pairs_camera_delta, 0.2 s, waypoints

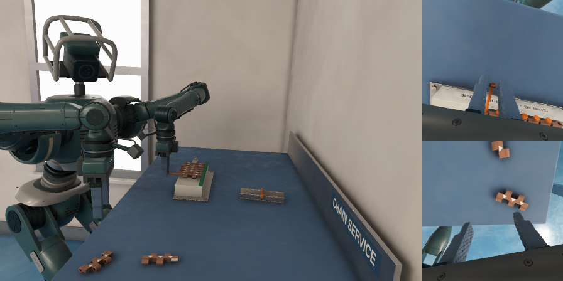R -249 148 763, -3 98 22, 13 22 -97, 64. L -165 113 1211, -4 97 22, 8 -22 97, 17. Base. Camera 446, 5 -97 -23

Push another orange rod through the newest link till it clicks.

R: position x=+0 y=+0 z=+0 | L: position x=-16 y=-1 z=+1 rotation rx=-0.4 ry=-0.1 rz=+0.3 grip=-17 | base forward=+0 left=+0 turn_left=+0.0
